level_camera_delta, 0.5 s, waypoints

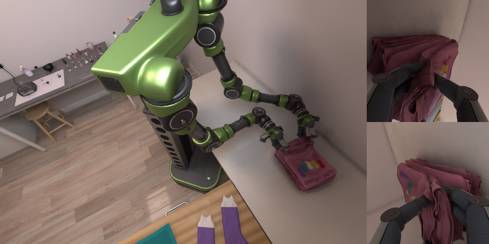R 414 909 350, 44 58 -69, -20 81 55, 4, tips 0 0 142, 12 20 145, -12 22 145. L 547 907 394, 11 58 -81, 20 -81 -55, 2, tips 0 4 143, 12 -13 146, -12 -17 146. Base. Camera 1009, -12 83 54, 99 15 0

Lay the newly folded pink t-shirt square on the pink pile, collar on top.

R498498505500500500537t500470503i500508502m500506502 L498497505500500500539t500525502i500485501m500489501 B500500500
